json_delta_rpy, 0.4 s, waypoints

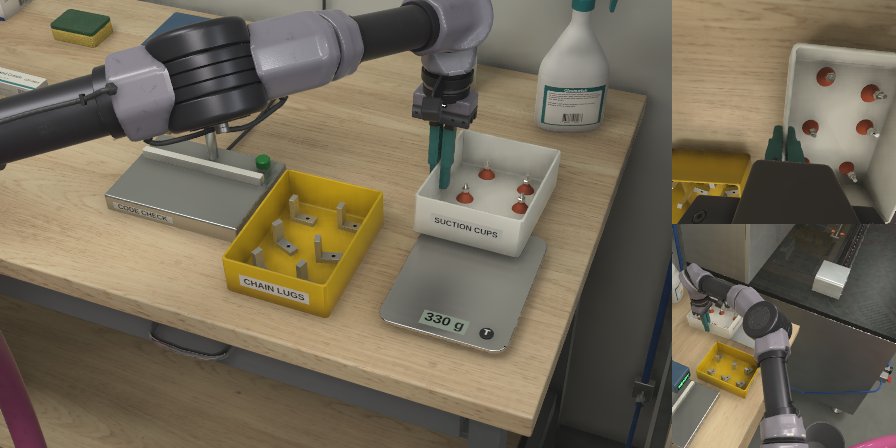R 218 -840 43, -9 9 -99, -72 -70 0, 4. Camera -777 -339 946, 71 -24 -66, -36 -93 -5

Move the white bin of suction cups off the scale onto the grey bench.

{"arm": {"position": {"x": 18.8, "y": -19.3, "z": 18.3}, "rotation": {"roll": -2.1, "pitch": -2.0, "yaw": 0.6}, "grip": 0.00}}
